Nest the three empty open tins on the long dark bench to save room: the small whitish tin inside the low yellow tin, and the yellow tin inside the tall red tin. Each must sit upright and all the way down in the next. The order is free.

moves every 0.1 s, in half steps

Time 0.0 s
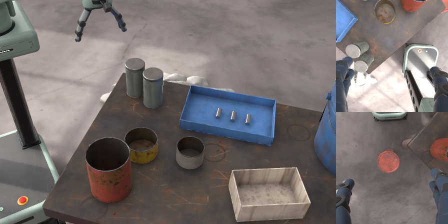C543 R383660405500600500588500548126t500425646i512574647m488574647e366607422 L451660518500600500412500452126t500575645i512426647m488426647e429609526

R500498500 L500498500
Lt500492504i500504502m500504502
Lt500462511i500514506m500514506
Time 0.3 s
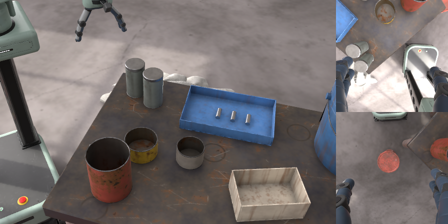C543 R383660405500600500588500548126t500425646i512574647m488574647e366607422 L451660518500600500412500452126t500574646i512426647m488426647e429609526

L497498499t500430507i500537510m500537510
Lt500407489i500558507m500558507
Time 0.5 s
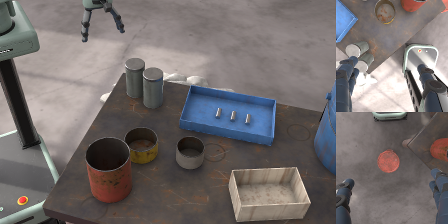C543 R383660405500600500588500548126t500425646i512574647m488574647e366607422 L451660518500600500412500452105t500556653i512433650m488433650e429609526

Lt500419476i500546504m500546504
R497500499
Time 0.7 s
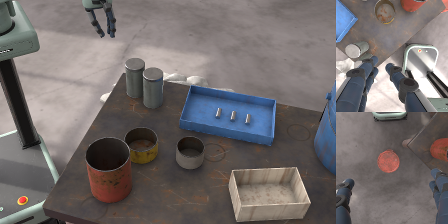C543 R383660405500600500588500548126t500425646i512574647m488574647e366607422 L451660518500600500412500452000t500484646i512475657m488475657e429609526

hold
Lt500486490i500510499m500510499
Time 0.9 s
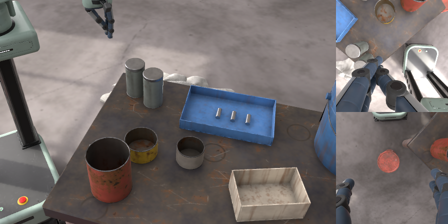C543 R383660405500600500588500548126t500425646i512574647m488574647e366607422 L451660518500600500412500452000t500477642i512475657m488475657e429609526

Lt500486490i500510499m500510499
L505510496t500488491i500510500m500510500
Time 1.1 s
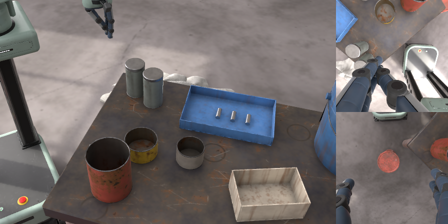C543 R383661405500600500588500548126t500425646i512574647m488574647e366607422 L451660518500600500412500452000t500477643i512475657m488475657e429609526

L512528487499500498500t500486489
L525556476497500499500t500487490
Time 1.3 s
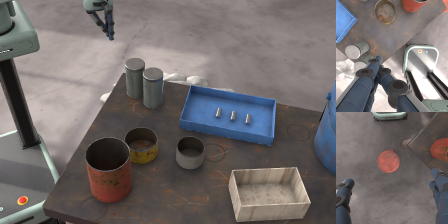C543 R383661405500600500588500548126t500425646i512574647m488574647e366607422 L451662518500600500412500452000t500478643i512474658m488474658e430611526

L536582464495500498500t500486488i500506500m500506500
L544602456495500498500t500484487i500510499m500510499
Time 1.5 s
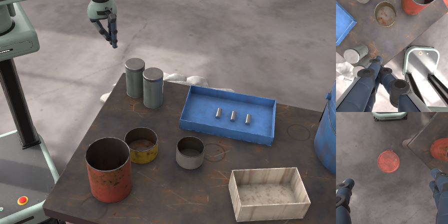C543 R383661405500600500588500548126t500425646i512574647m488574647e366607422 L455670514500600499412500452000t500479643i512474658m488474658e432615524

L549612452494500496500t500484487i500508499m500508499
L552616451494500496500i500509499m500509499
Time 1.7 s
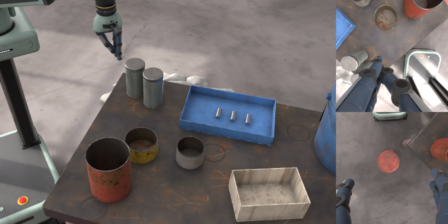C543 R383661405500600500588500548126t500425646i512574647m488574647e366607422 L459679511501600497412500452000t500480644i512476658m488476658e435622522

L552618451494500496500t500484486i500509499m500509499
L552620451494500496500
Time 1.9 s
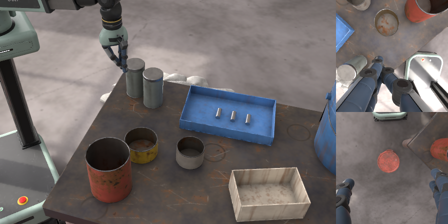C543 R383661405500600500588500548126t500425646i512574647m488574647e366607422 L463689507502600496412500452000t500481644i512477658m488477658e438630519

L550620450494500496500t500484486
L548618451494500496500t500480483i500507499m500507499
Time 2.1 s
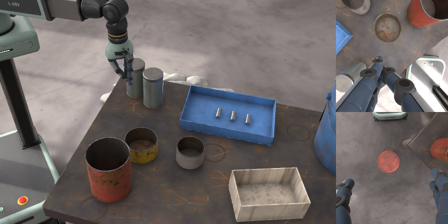C543 R383661405500600500588500548126t500425646i512574647m488574647e366607422 L468698503503600494412500452000t500482644i512477658m488477658e442638516

L547618453494500496500t500480482
L546618456494500496500t500483485
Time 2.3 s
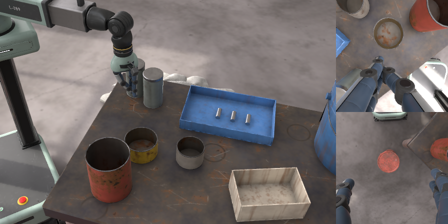C543 R383661405500600500588500548126t500425646i512574647m488574647e366607422 L471708499503600493412500452000t500481643i512477658m488477658e445645514

L542618459494500496500t500481483
L539616462t500480481i500506500m500506500
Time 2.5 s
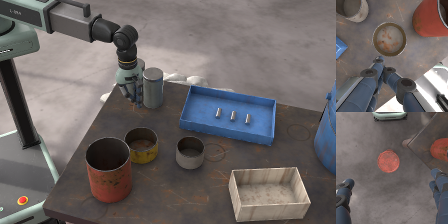C543 R383661405500600500588500548126t500425646i512574647m488574647e366607422 L475718495504600492412500452000t500482643i512478658m488478658e449653511

L536614465497500497500i500505500m500505500
L530602470t500484485
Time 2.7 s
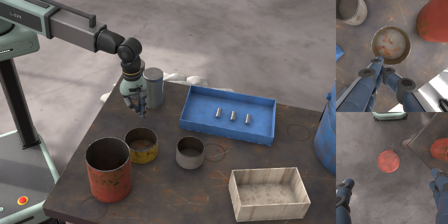C543 R383661405500600500588500548126t500425646i512574647m488574647e366607422 L478727493505599491412500452000t500480642i512476658m488476658e452661509

L523584477t500483483i500505500m500505500
L513556484t500484484i500506499m500506499
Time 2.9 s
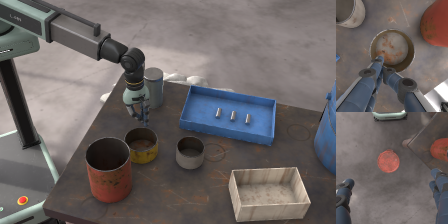C543 R383661405500600500588500548126t500425646i512574647m488574647e366607422 L480734491505599491412500452000t500480641i512477658m488477658e454668507

L505530492
Lt500484484i500502500m500502500
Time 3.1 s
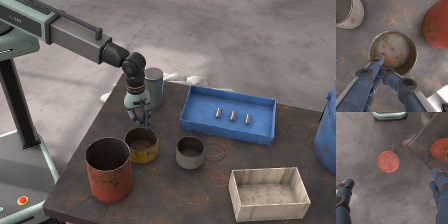C543 R383661405500600500588500548126t500425646i512574647m488574647e366607422 L481736490505599491412500452000t500479640i512477658m488477658e455671506

Lt500485485i500503500m500503500
Li500503500m500503500
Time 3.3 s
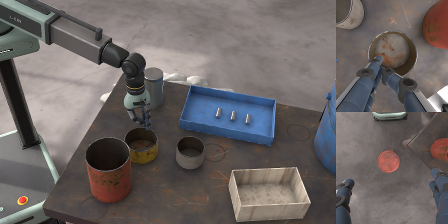C543 R383661405500600500588500548126t500425646i512574647m488574647e366607422 L481737490505599491412500452000t500479639i512474658m488474658e455671506

L500498500t500485485
Lt500486486
hold
L500496500
Lt500487487
hold
Lt500486487
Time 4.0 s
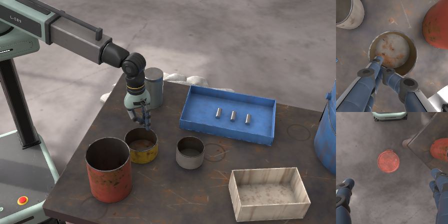C543 R383661405500600500588500548126t500425646i512574647m488574647e366607422 L481736490505599491412500452000t500479639i512475658m488475658e455671506

Lt500487488
hold
Lt500486487
L499502498t500487489
L499518492
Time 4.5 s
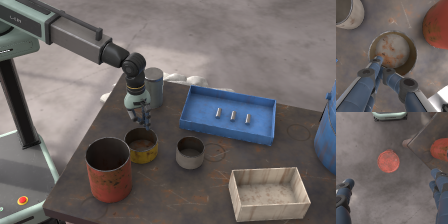C543 R383661405500600500588500548126t500425646i512574647m488574647e366607422 L481737490505599491412500452000t500479640i512475658m488475658e455671506

L501538485497500499500t500486488
L504556482t500487489
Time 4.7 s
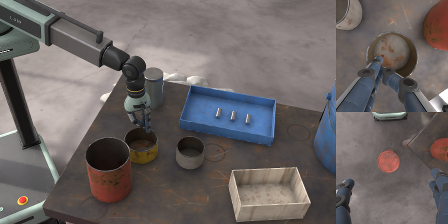C543 R383661405500600500588500548126t500425646i512574647m488574647e366607422 L481740489506599490412500452000t500479640i512475658m488475658e455673505

L509564484
L512562491t500486489i500504499m500504499
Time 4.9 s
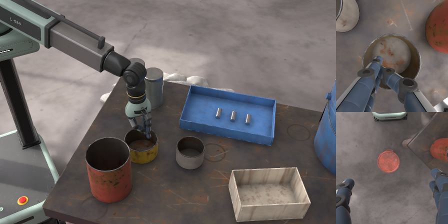C543 R383661405500600500588500548126t500425646i512574647m488574647e366607422 L482746487506599490412500452000t500479640i512475658m488475658e456677505

L515554501t500487490i500504499m500504499
L517546506i500505499m500505499
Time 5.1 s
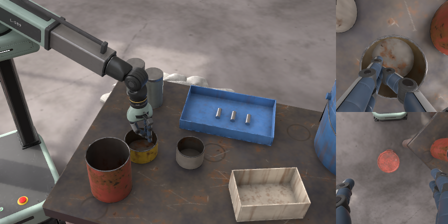C543 R383661405500600500588500548126t500425646i512574647m488574647e366607422 L483750487506599490412500452000t500480641i512475658m488475658e457682504

L516538509t500486488i500506498m500506498
L511524507t500487489
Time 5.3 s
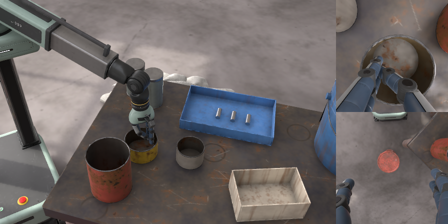C543 R383661405500600500588500548126t500425646i512574647m488574647e366607422 L484753488506599489412500452000t500480641i512476658m488476658e459685505

Lt500488490i500504498m500504498
Lt500488490i500509498m500509498
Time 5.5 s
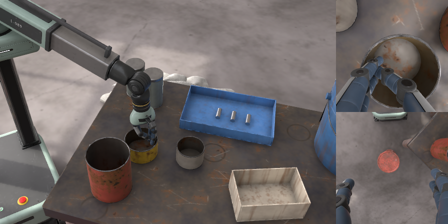C543 R383661405500600500588500548126t500425646i512574647m488574647e366607422 L485754488506599489412500452000t500477639i512476656m488476656e460686505

hold
Lt500491492i500513498m500513498
Lt500488490i500505499m500505499
Lt500513507i500489499m500489499
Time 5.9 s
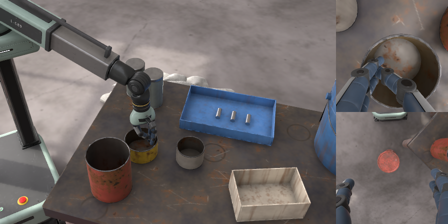C543 R383661405500600500588500548126t500425646i512574647m488574647e366607422 L485754488506599489412500452000t500477639i512477656m488477656e460686505

Lt500525511i500490499m500490499
Lt500524511i500481500m500481500
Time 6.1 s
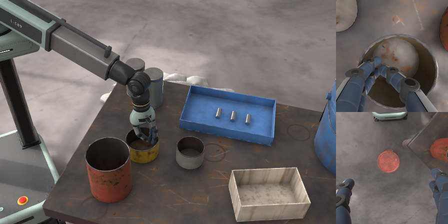C543 R383661405500600500588500548126t500425646i512574647m488574647e366607422 L485754488506599489412500452004t500491646i512470656m488470656e459686505

Lt500525509i500481500m500481500
Lt500526507i500481499m500481499
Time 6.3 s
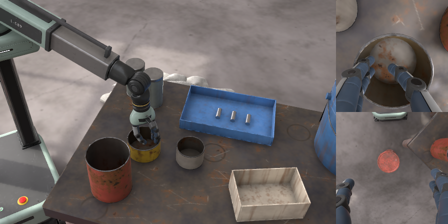C543 R383661405500600500588500548126t500425646i512574647m488574647e366607422 L485754488506599489412500452030t500505651i512458656m488458656e459686505

Lt500526506i500481498m500481498
Lt500525503i500482497m500482497
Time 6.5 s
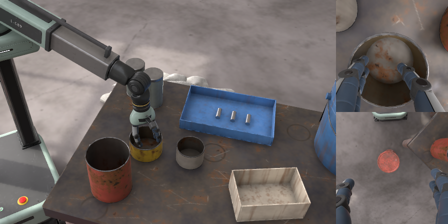C543 R383661405500600500588500548126t500425646i512574647m488574647e366607422 L485754488506599489412500452059t500522656i512446655m488446655e459686505

Lt500521501i500482496m500482496
Lt500519499m500490497
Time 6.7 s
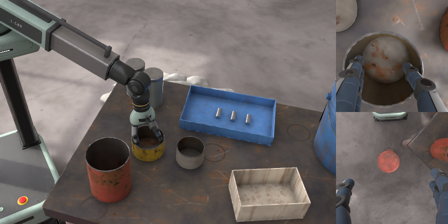C543 R383661405500600500588500548126t500425646i512574647m488574647e366607422 L485754488506599489412500452072t500530656i512441654m488441654e460686505

Lt500523498i500493498m500493498
Lt500522498
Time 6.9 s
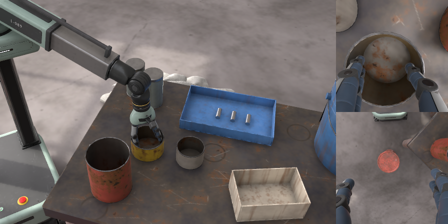C543 R383661405500600500588500548126t500425646i512574647m488574647e366607422 L485754488506599489412500452073t500533656i512443654m488443654e460686505

Lt500522498i500493498m500493498
Lt500522497i500493498m500493498
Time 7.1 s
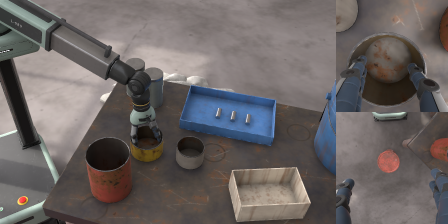C543 R383661405500600500588500548126t500425646i512574647m488574647e366607422 L485754488506599489412500452075t500538656i512447655m488446655e460686505

Lt500522497i500493498m500493498
L497496499t500522496m500493498
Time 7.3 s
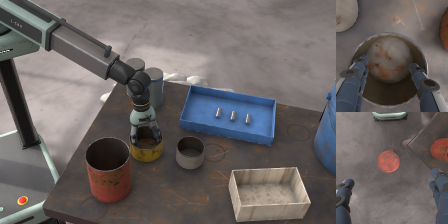C543 R383661405500600500588500548126t500425646i512574647m488574647e366607422 L485754489506599490412500452075t500542656i512451656m488449656e460686505

L497476499
L497448499
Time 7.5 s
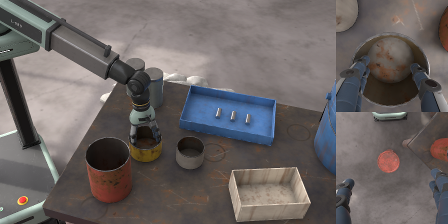C543 R383661405500600500588500548126t500425646i512574647m488574647e366607422 L485753488506599490412500452075t500543655i512452656m488451656e459685505

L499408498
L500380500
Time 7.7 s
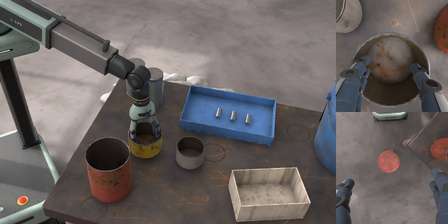C543 R383661405500600500588500548126t500425646i512574647m488574647e366607422 L485745488506599489412500452075t500544655i512452656m488451656e459681505

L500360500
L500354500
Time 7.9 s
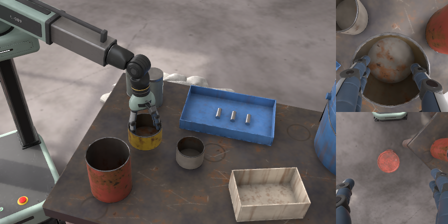C543 R383661405500600500588500548126t500425646i512574647m488574647e366607422 L485734488506599489412500452075t500544655i512452656m488451656e459672505

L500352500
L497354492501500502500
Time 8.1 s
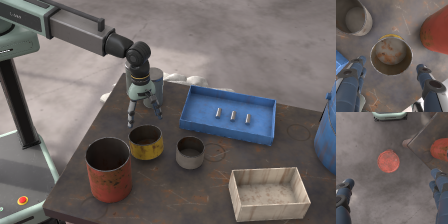C543 R383661405500600500588500548126t500425646i512574647m488574647e366607422 L485723488506599489412500452097t500557653i512443654m488443654e459662505

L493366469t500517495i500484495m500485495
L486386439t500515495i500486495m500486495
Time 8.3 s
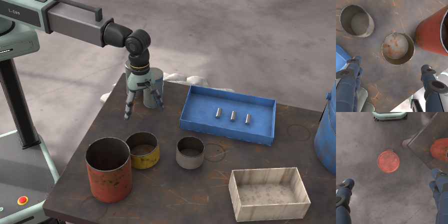C543 R383661405500600500588500548126t500425646i512574647m488574647e366607422 L485712486506599490412500452112t500565651i512436652m488436652e459653504

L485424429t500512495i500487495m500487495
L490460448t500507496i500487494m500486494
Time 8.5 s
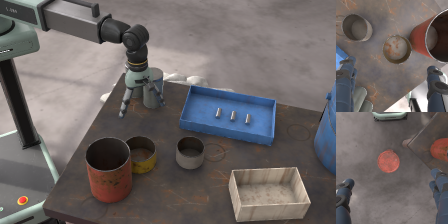C543 R383661405500600500588500548126t500425646i512574647m488574647e366607422 L483706480505599490412500452126t500572648i512428649m488428649e458646499

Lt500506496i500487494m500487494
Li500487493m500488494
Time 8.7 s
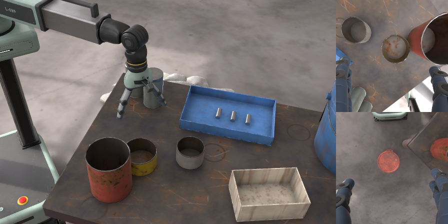C543 R383661405500600500588500548126t500425646i512574647m488574647e366607422 L483705478505599490412500452126t500575646i512420645m488420645e458645497

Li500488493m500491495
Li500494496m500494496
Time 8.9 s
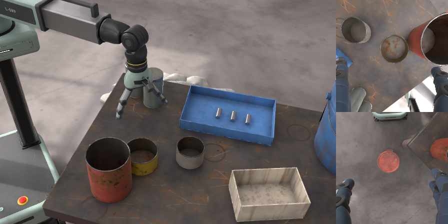C543 R383661405500600500588500548126t500425646i512574647m488574647e366607422 L483705478505599490412500452126t500577644i512416643m488415642e458645496

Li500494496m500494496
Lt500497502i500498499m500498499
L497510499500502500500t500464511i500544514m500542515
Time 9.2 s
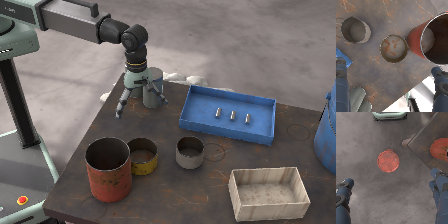C543 R383661405500600500588500548126t500425646i512574647m488574647e366607422 L483705478505599490412500452126t500577645i512415643m488414642e458645496

L497528497500504500500t500430509i500571514m500567516
L497554492500508500500t500405493i500566510m500565512
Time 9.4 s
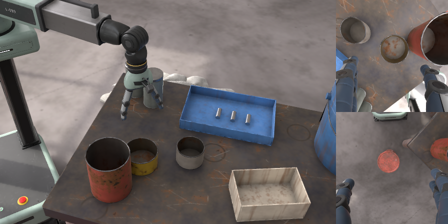C543 R383661405500600500588500548126t500425646i512574647m488574647e366607422 L483707478505599490412500453085t500547655i512447655m488443655e458646496

L496578489500512500500t500413476i500541501m500539503
L495596487500514500500m500517499
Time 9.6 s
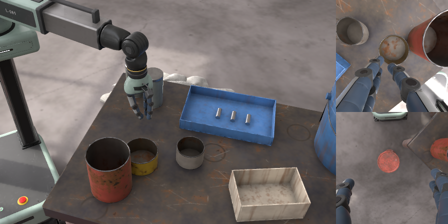C543 R383661405500600500588500548126t500425646i512574647m488574647e366607422 L483710478505599490411499454008t500501652i512477657m488474658e458651496

L495606485500516500500i500510498m500507499
L495608485499516498500t500480486i500510499
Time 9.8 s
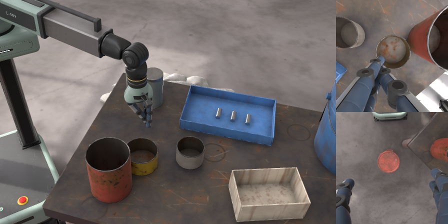C543 R383661405500600500588500548126t500425646i512574647m488574647e366607422 L483721476504599489409499459000t500480644i512478658m488476658e458658495

L495608485501516497500t500483489
L493594488501514497500t500483487i500513498
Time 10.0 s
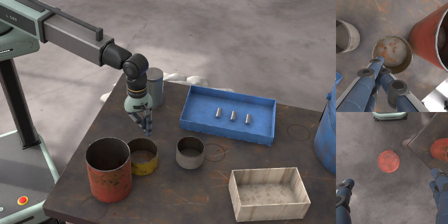C543 R383661405500600500588500548126t500425646i512574647m488574647e366607422 L482729475504599489407500463000t500480644i512476658m488476658e458665494

L494576489500510500500i500512498m500509499
L495550493500506500500t500482486i500512498
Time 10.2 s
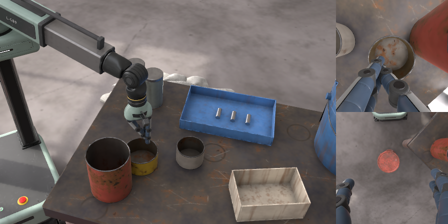C543 R383661405500600500588500548126t500425646i512574647m488574647e366607422 L482737474504599490406500466000t500481645i512479658m488478658e458671493

Lt500482485i500508499
L497510499t500481484i500506499m500507499
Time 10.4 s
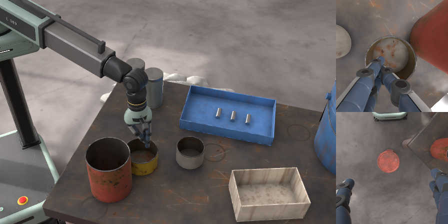C543 R383661405500600500588500548126t500425646i512574647m488574647e366607422 L482740474504599490405500467000t500481644i512478657m488477658e458674492

Li500505500
Li500504500
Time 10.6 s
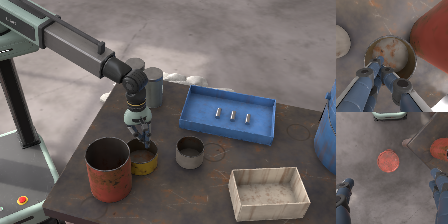C543 R383661405500600500588500548126t500425646i512574647m488574647e366607422 L482740473504599490405500468000t500481644i512478658m488477658e458674492

Lt500481483i500507499
L500502500t500480482i500509499m500507499
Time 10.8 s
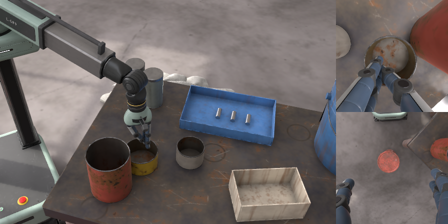C543 R383661405500600500588500548126t500425646i512574647m488574647e366607422 L482740473504599490405500468000t500481644i512476658m488477658e458674492

L500516500t500481482i500512499
L500532500500502500500m500505500
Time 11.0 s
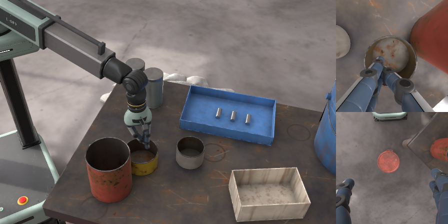C543 R383661405500600500588500548126t500425646i512574647m488574647e366607422 L482741473504599490405500467000t500482644i512478658m488478658e458675492

L504544501t500482483i500509499
L510548503t500484484
